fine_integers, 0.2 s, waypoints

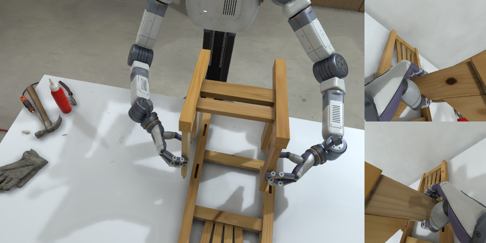R 669 -14 998, 0 98 -17, 99 -3 -13, 58, tips -2 10 122, 22 80 125, 6 86 125, -11 91 121, -28 80 109. L 665 268 1013, -1 -100 -3, -99 1 14, 61, tips 0 -11 123, 21 -86 129, 5 -87 126, -11 -93 122, -27 -90 109. Base. Camera 1133 70 1887, -54 -12 -83, -22 98 0
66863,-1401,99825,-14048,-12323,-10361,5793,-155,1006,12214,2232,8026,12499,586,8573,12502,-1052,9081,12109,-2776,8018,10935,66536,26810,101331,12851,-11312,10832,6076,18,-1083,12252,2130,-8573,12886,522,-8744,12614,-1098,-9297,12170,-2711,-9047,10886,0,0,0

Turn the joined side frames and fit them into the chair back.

66941,16,102135,-14570,-12020,-9573,4388,2798,6505,10351,2036,5570,12040,389,6689,12126,-1344,7789,12108,-2768,8046,10936,66696,28711,102773,12785,-10563,10246,4605,2936,-6664,10154,1992,-7555,12874,383,-6733,12251,-1290,-8246,12179,-3036,-8560,11019,1,-2,-1
